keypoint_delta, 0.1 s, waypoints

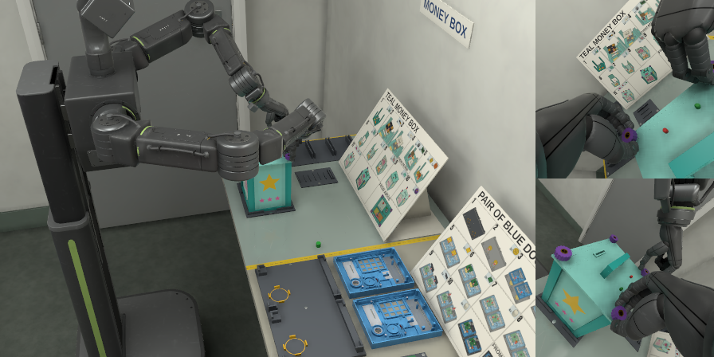R 47 902 1394, 0 100 0, -37 0 93, 15, tips 12 24 105, 21 53 106, 5 51 107, -8 34 55, -18 33 50. L 16 902 1528, 0 100 0, -97 0 -24, 16, tips 13 -24 104, 20 -53 106, 5 -53 106, -8 -34 55, -18 -33 50. Base. Camera 1092, -1 58 82, 100 2 0

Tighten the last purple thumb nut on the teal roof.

R500500499486499513513500488t501509497i498497498m500496497r500500500l500500500 L500500500503499513496499486t500498500i500501500m500501499r500500500l500500499 B500500500
